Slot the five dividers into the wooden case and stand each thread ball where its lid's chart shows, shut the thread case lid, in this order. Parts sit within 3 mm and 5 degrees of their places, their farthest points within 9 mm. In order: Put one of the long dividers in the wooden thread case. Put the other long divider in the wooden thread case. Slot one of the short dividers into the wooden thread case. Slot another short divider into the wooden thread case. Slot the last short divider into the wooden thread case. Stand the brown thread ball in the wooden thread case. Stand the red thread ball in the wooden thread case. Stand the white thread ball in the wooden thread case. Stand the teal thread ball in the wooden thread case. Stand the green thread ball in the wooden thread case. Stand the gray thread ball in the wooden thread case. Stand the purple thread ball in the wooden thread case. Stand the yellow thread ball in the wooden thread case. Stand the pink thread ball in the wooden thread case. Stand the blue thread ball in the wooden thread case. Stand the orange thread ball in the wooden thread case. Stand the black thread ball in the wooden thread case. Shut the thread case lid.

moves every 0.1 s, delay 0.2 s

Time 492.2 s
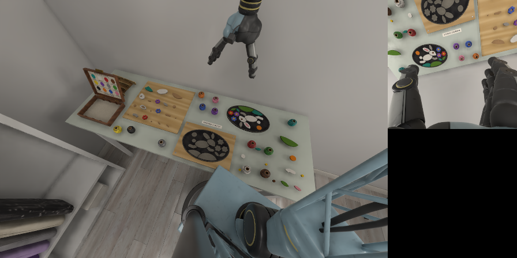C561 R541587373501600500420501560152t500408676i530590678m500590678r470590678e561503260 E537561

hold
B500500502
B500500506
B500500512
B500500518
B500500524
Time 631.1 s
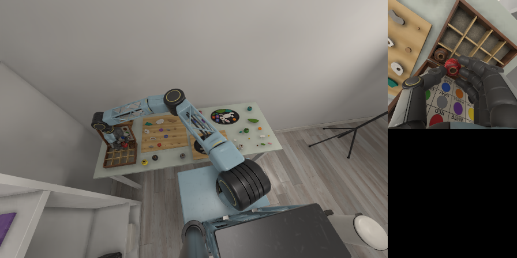C557 R361724361501600500422500438029t500474676i530521678m500527679r470519677e472632374 E488557

hold
hold
hold
hold
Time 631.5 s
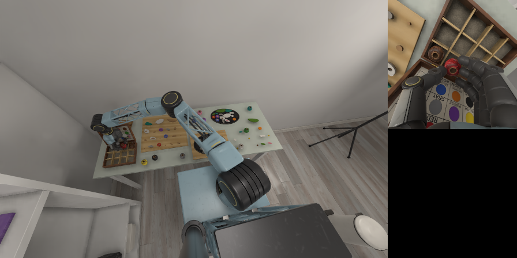C557 R360727361500600500422500438029t500474676i530521678m500527679r470519677e472632374 E488557

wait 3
R501504499
R501508499
R501513499
R500514499
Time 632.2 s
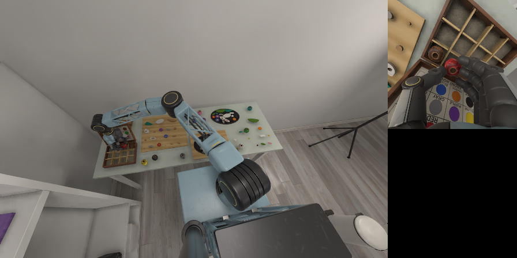C557 R360727361500600500422500438029t500474676i530521678m500527679r470519677e472633374 E488557

R500513499e498510498
R500509500
R501505501
hold
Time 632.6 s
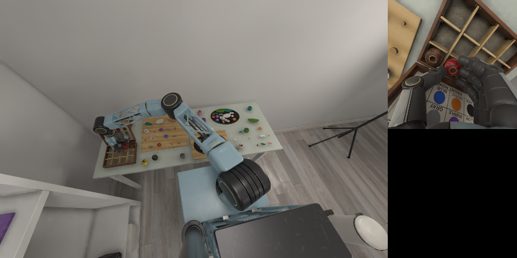C557 R360733360500600500422500438029t500474676i530521678m500527679r470519677e472636373 E488557

hold
R500501500
Rt500503499m500494498
R500500500t500501500m500498500
Rt500499500m500501500
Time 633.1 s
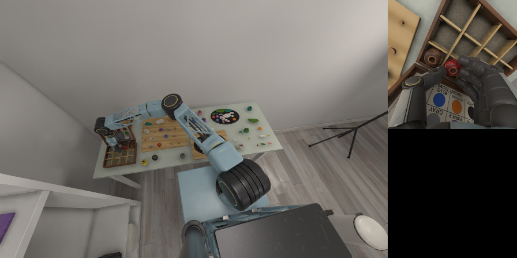C557 R360734361500600500422500438029t500475676i530521678m500527679r470519677e472637373 E488557

R500499500i500501500r500501500
R500498500t500499500i500502500m500501500r500502500
R500492500t500499500m500501500
R503486500t500497500i500504500m500503500r500504500
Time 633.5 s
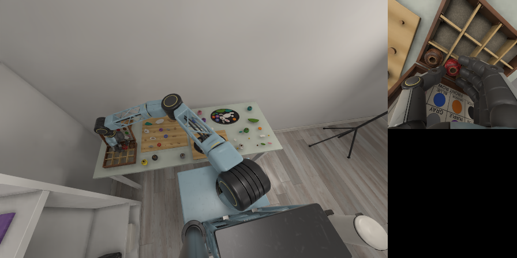C557 R360734360500600500422500438031t500473676i530521678m500528679r470519677e472636373 E488557

R512483500t500494499i500508500m500506499r500509500
R522485500t500493499i500509500r500510500e520491514
R535488501t500494500m500503499r500508501e531493520
R546491501m500500499e541492524
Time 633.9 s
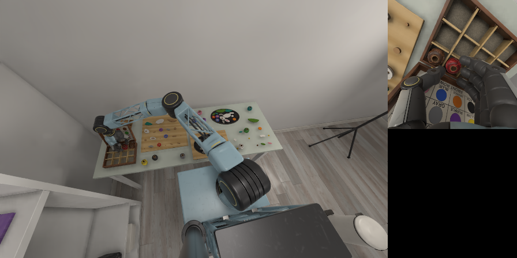C557 R362729360500600500422500438037t500471676i530526678m500531679r470524677e474633375 E488557

R554493502m500499500e547491525
R557495502499501499500r500501500e549492523
R558497502e551492521
R558499502e550491518
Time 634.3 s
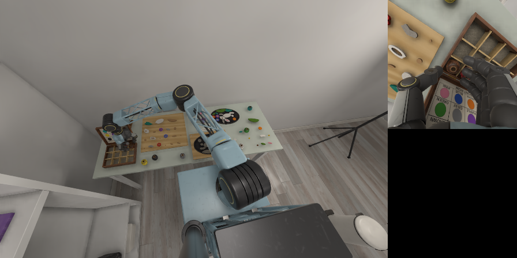C557 R379724361499600501422500438044t500466676i530532678m500533678r470532678e490629384 E488557

R558499502e550492516
R557498502500501499500e550492514
R558501501e551496511
R558501502499501499500e553495510
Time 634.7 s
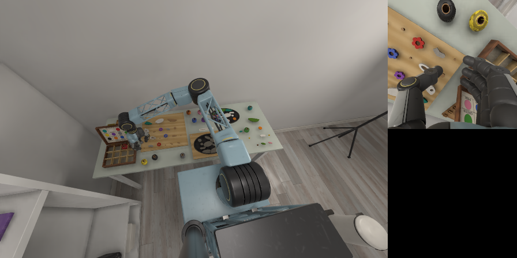C557 R405723361499600500421500438044t500465676i530532678m500533678r470532678e516624393 E488557

R558501503e552495506
R557500503e553492504
R557500503500501499500e552493501
R557500503e553492499
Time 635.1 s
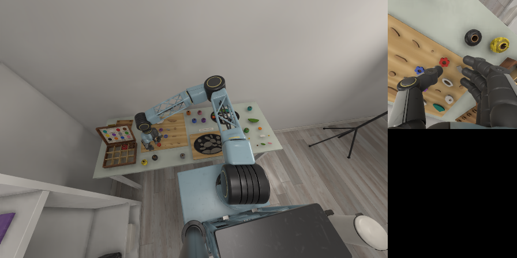C557 R426724362499600500420500439044t500465676i530532678m500533678r470532678e533623395 E488557

R558501503e554495496
R557499505500501499500e556490494
R557501504e555493491
R556499504499501499500e555490488
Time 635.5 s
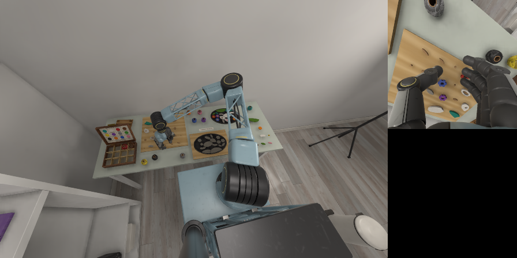C557 R450723363499600500420500440044t500465676i530532678m500533678r470532678e556620395 E488557

R557500504499501499500e558489485
R557499505e558489481
R557498504500501500500e557488477
R557499504e555486474
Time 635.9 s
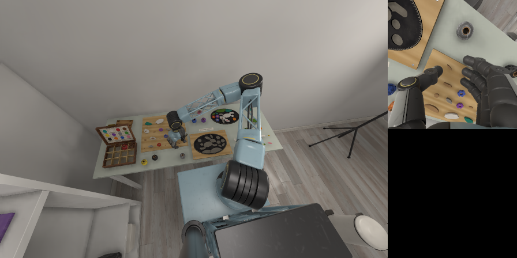C557 R473724365500600500419500441044t500465676i530532678m500533678r470532678e579617390 E488557

R556498505500501499500e554485472
R556499505500501499500e555486468
R556499504e554486464
R557497503500501500500e550482460
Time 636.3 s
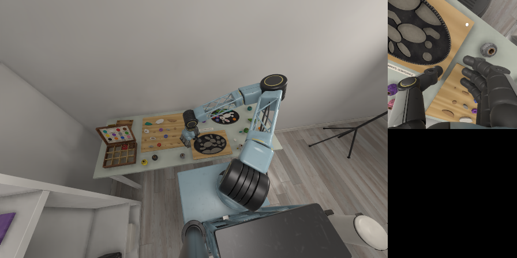C557 R496724367500600500419500442044t500465676i530532678m500533678r470532678e603612379 E488557

R557497503e548482457
R557498503500501499500e546483455
R557498502500501499500e542483453
R556498501e539482451
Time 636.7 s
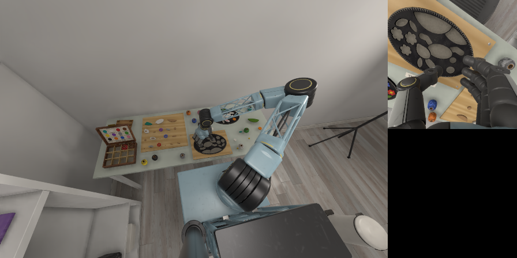C557 R520723368499600500418499443044t500465676i530532678m500533678r470532678e625605363 E488557

R556497500500501500500e536482448
R556497499e533482446
R557497498500501499500e530482446
R557498496500501499500e524483447
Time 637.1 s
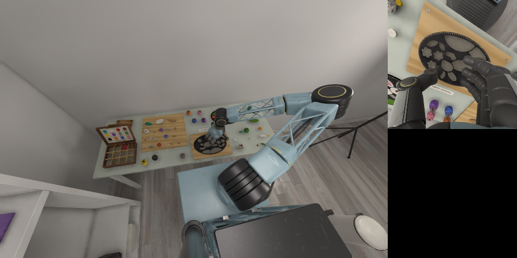C557 R546722368499600500417499444044t500465676i530532678m500533678r470532678e646596336 E488557

R556499495e522483447
R556499494500501500500e518484446
R556500492e515485448
R554501491500501499500e512487451
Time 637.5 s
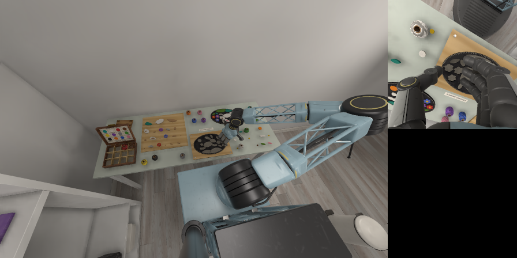C557 R567721367500600500417499445044t500465676i530532678m500533678r470532678e653591319 E488557

R546503491e509491460
R537505492e506496469
R524507495
R512509497
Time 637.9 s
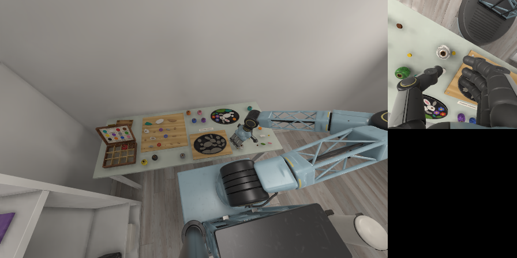C557 R588721363500600500416499446044t500465676i530532678m500533678r470532678e658586299 E488557

R504506499
hold
hold
hold
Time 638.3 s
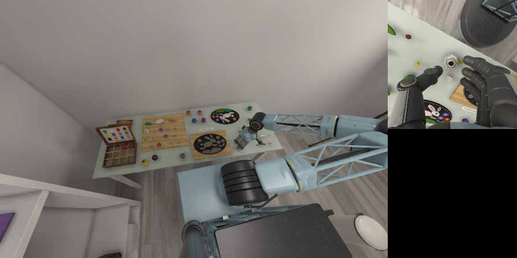C557 R595724361500600500416500445044t500465676i530532678m500533678r470532678e660586294 E488557

hold
hold
R499500501
hold
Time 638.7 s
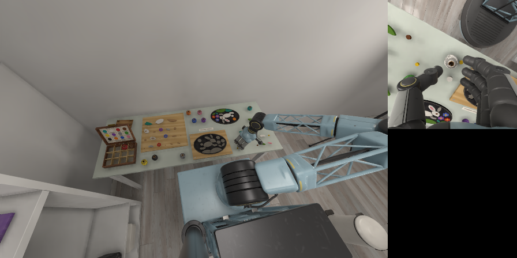C557 R595724361500600500416500446044t500465676i530532678m500533678r470532678e660586294 E488557

hold
hold
R501506500
R501512500
R502519501e505518504
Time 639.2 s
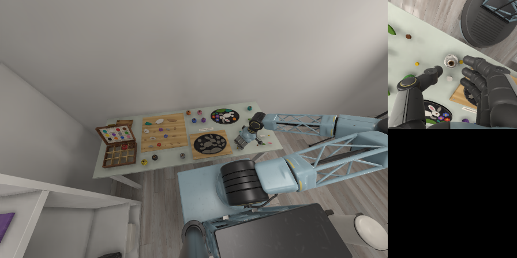C557 R595724362500600500416500446044t500465676i530532678m500533678r470532678e660587295 E488557

R502522501e506522504
R501521500
R500515500
hold
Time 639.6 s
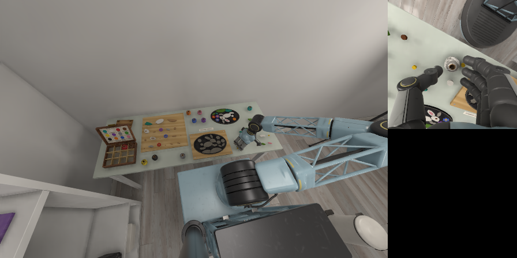C557 R596733362500600499416500446044t500465676i530532678m500533678r470532678e661595297 E488557

R500502500
hold
R500500500
Rt500502500i500499500m500498500r500498500
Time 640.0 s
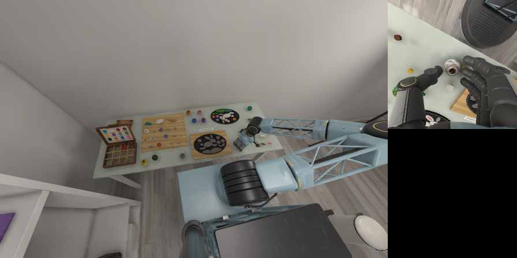C557 R596735362500600500416500446044t500465676i530532678m500533678r470532678e662596298 E488557

Rt500506500i500495500m500494500r500495500
Rt500509500i500492500m500491500r500491500
Rt500511500i500489500m500489500r500489500
Rt500501500i500499500m500499500r500499500
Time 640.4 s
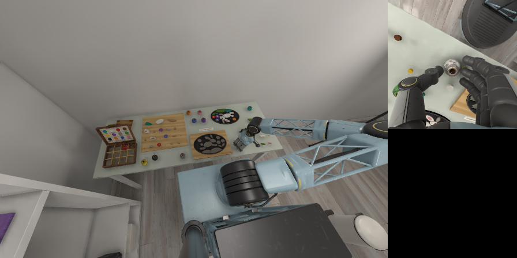C557 R596735362500600500416500446038t500468676i530530678m500529678r470529678e662596298 E488557

Rt500503499m500499499r500502500
Rt500503498i500503499m500498498r500503499
Rt500507498i500498499m500494498r500498499
hold
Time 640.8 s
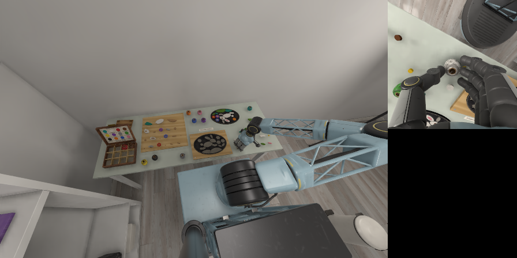C557 R596735362500600500416500446033t500472676i530526678m500528679r470525678e662596298 E488557

Rt500505499
Rm500493499
R500499500r500499500
R499493501
R496486502
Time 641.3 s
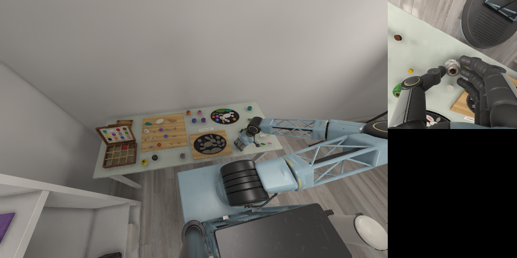C557 R596735362500600500416500446031t500473676i530524677m500528678r470523677e661596298 E488557

R486478504e495486505
R474474507e494487512
R461474509e491489524
R453476510e487491535
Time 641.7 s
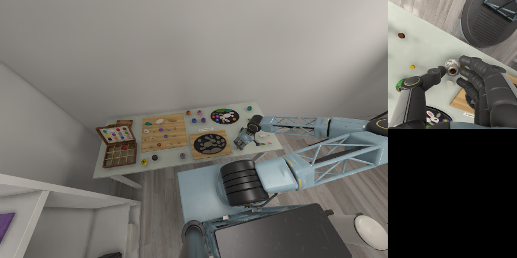C557 R592729363500600500416500446031t500473676i530524677m500528679r470522677e660591300 E488557

R446481508e485496542
R445484507500499500500e484500545
R443489505e481504549
R443491504500499501500e477506550
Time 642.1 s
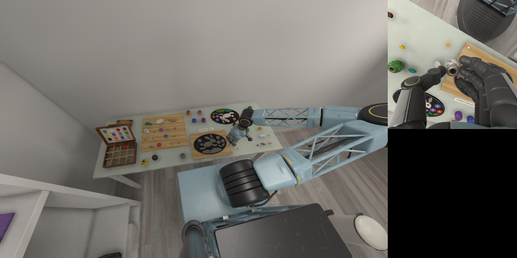C557 R576720366501600500416501446031t500473676i530524677m500528679r470522677e655588311 E488557

R442495502e475509551
R442496501e470511553
R443497500500499500500e468513553
R442498500e463513553
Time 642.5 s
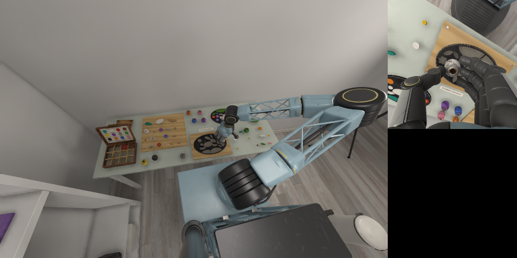C557 R552716368500600500417500445031t500473676i530524677m500528679r470522677e646590332 E488557

R442499500e461514551
R442500499500499501500e456514549
R442501498e455514546
R442501498500499501500e450513544
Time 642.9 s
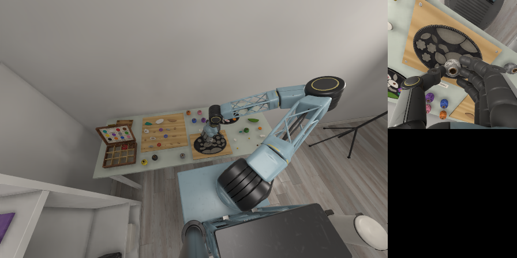C557 R528716369501600500417501444031t500473676i530524677m500528679r470522677e631595355 E488557

R443501499500499500500e448514541
R443501498e446514538
R442501498500499501500e445513533
R442501497500499501500e444511530
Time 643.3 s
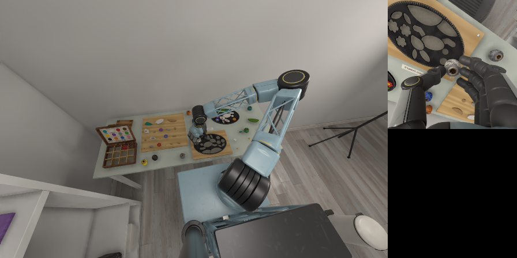C557 R502716368501600500418501443031t500473676i530524677m500528679r470522677e605602377 E488557

R442501497e443512526
R442501497500499500500e442512523
R443502497e442511519
R443501497500499501500e445510516
